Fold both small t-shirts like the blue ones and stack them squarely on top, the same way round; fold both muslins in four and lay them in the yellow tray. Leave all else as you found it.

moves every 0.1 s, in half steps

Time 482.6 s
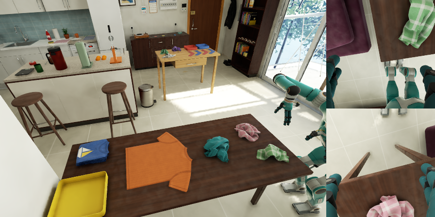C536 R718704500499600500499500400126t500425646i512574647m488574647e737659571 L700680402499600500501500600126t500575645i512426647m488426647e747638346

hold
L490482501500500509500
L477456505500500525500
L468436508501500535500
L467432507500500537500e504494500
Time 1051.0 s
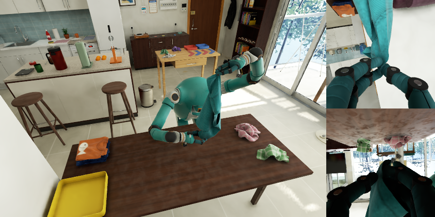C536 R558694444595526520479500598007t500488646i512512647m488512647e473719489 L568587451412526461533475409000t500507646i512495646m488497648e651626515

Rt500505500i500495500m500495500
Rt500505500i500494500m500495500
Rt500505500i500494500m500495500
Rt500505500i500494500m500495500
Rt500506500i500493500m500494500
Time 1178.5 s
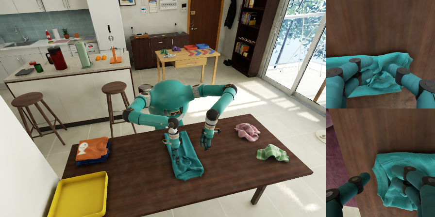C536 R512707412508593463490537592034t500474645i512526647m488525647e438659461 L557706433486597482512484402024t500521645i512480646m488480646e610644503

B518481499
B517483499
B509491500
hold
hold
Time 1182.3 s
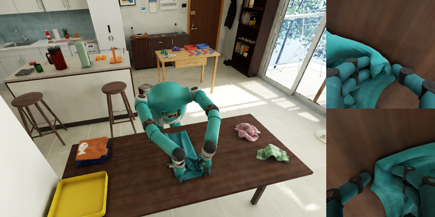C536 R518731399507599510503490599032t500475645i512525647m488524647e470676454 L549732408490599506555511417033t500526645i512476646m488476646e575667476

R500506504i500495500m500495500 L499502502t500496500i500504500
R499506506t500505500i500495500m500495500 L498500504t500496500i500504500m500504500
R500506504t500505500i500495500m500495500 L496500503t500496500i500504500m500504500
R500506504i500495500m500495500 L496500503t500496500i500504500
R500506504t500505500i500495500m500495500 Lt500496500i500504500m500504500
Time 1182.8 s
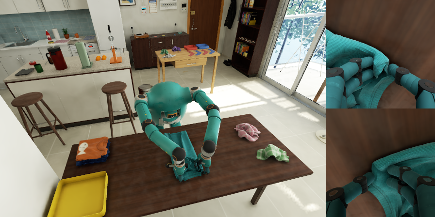C536 R518731400507599510503490599018t500482645i512518647m488516647e469676453 L548732409490599506555511417021t500520645i512481646m488482646e576666476

R500506504t500504500i500495500m500495500 L499500502t500496500i500504500m500504500
R500506504t500504500i500495500m500495500 L498502504t500496500i500504500m500504500
R498506504t500505500i500495500m500495500 L498502504t500496500i500505500m500504500
R498506504i500495500m500495500 L499500502t500496500i500505500m500504500
R499506502t500505500i500495500m500495500 L499500502t500496500i500505500m500504500
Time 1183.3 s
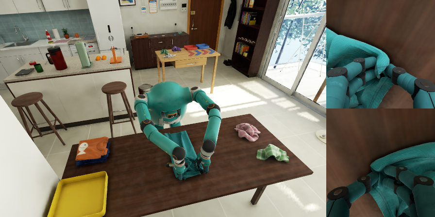C536 R518731401507599510503490599006t500488645i512513646m488510647e466676453 L548732410490599506555511417010t500514645i512487647m488487646e577666477

R499506502t500505500i500495500m500494500 L499502502t500495500i500505500m500504500
R501506503t500505500i500498500m500494500 L499502502t500495500i500505500m500504500
R499506502t500506500i500501500m500494500 L497502501t500495500i500506500m500505500
Rt500503499i500499500m500498499 Lt500494500i500506500m500505500
Rt500507497i500495499m500494497 Lt500494499i500507499m500506499
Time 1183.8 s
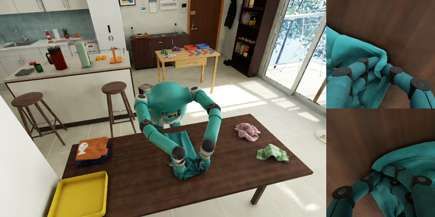C536 R518731402507599510503490599000t500491647i512511646m488505648e465676453 L547732410490599506555511417003t500511647i512490648m488490648e578665477

Rt500511494i500491497m500491495 Lt500498499i500503499m500507499
Rt500513494i500490497m500489495 L500504500m500507499
Lt500493497i500506497m500504498
Lt500488496i500509497m500506497
Lt500484493i500512495m500509495
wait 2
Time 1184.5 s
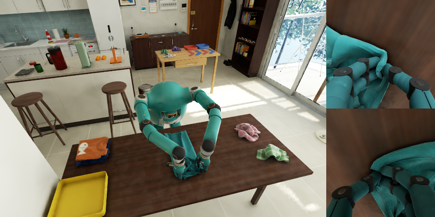C536 R518731402507599510503490599000t500492646i512508646m488505647e465676453 L547732410490599506555511417001t500510647i512491648m488492647e578665477

R499492502496500503500 L499490502497502496500
R498478504493498505500e486478497 L500476504495504493500
R499468506493498505500e484468500 L501466507495504493500
R498464508493498505500e484474500 L500464509495506493500
R498460512489496503500e466472500 L497462514490508492500
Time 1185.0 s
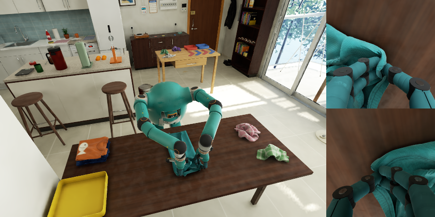C536 R517725403503600504502496600000t500493645i512506645m488505647e462671452 L547724412496600502552504415001t500510646i512491648m488492647e580659479

R496456516485494499500 L496458520487512495500
R495454522484492496500 L496454523484514496500
R495454525484494496500 L495454525484514496500e532450529
R496458528486496497500 L494458528486508497500e528450532
R495462534486498497500 L493462533485502499500
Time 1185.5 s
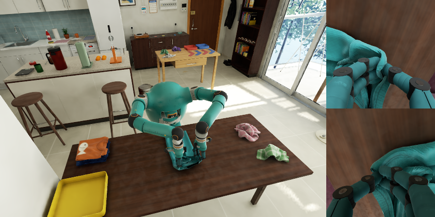C536 R516713410506599489497511599000t500493645i512506645m488505647e449663452 L546713418499599487543489411001t500510647i512492647m488492647e589646486

R493464537486500497500 L492464535485500499500
R493464537486500497500 L492464535486500497500
R492472535486500497500 L492472535486500497500
R492478535486500497500 L493480533486500497500
R493482537488500498500 L495484534488500498500
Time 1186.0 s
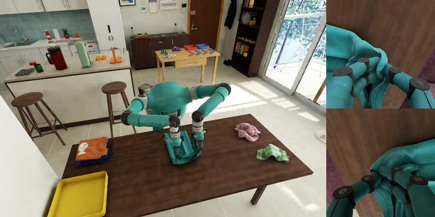C536 R514705419509596475498526597000t500494645i512506645m488505647e438657454 L544705427502596473543475413001t500510647i512492647m488492647e595636494

R494484536489500499500 L494484531489500496500
R496492520494500499500 L496490520
R499498506 L498496508498500499500
hold
L501500498
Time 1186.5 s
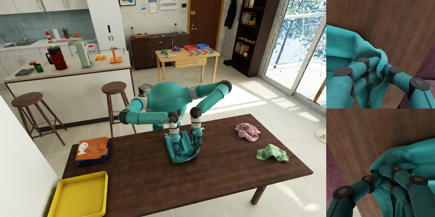C536 R513703423510595471498529596000t500494645i512506645m488505647e435656455 L543703431503595469543471414001t500510647i512492647m488492647e597633498

hold
hold
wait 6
R500500500498500499500
hold
hold
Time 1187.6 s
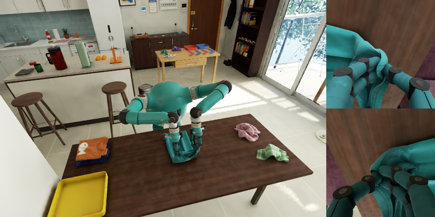C536 R513703423510595470498530595000t500494645i512506645m488505647e435656455 L543703431503595469543471414001t500510647i512492647m488492647e597633498

hold
hold
hold
hold
hold
hold
Ri500495498
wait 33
B497500500
B488500500
B474500500
B459500500
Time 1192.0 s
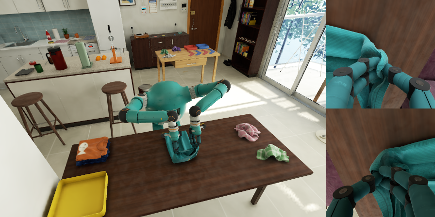C536 R512704429510595471498530596000t500494645i512506645m488505647e433656460 L542704437503595470543471414001t500510647i512492647m488492647e596633502

B448500500
B442500501
B443500501
B449500500
B459500500
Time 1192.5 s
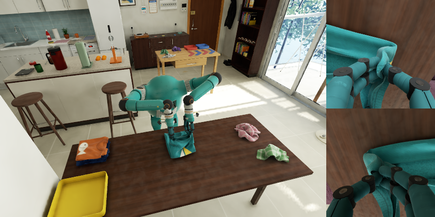C536 R506703459510595470498530595000t500494645i512506645m488505647e428656488 L536703467503595469543471414001t500510647i512492647m488492647e590633531

B472500500
B488500500
hold
R501504494502500501500
hold
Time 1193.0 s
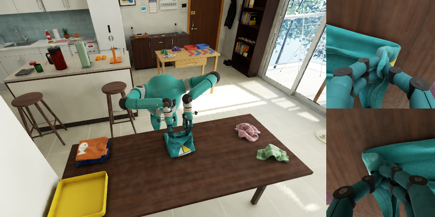C536 R505704463510595471498530595000t500494645i512506645m488505647e426656495 L535703471503595470543471414001t500510647i512492647m488492647e589633538

hold
hold
hold
hold
hold
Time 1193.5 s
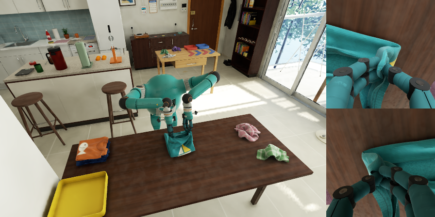C536 R505703463510595471498530595000t500494645i512506645m488505647e426656495 L535703471503595469543471414001t500510647i512492647m488492647e589633538

R496508520489498499500 L497508519489502496500e514502508
R492516539477496496500 L493516537477506492500e525504514
R490518547472496496500 L490520547473506492500e527508513
R488518546472496496500 L490520547473506492500e521510507
R491526545472496496500 L491528545474506490500
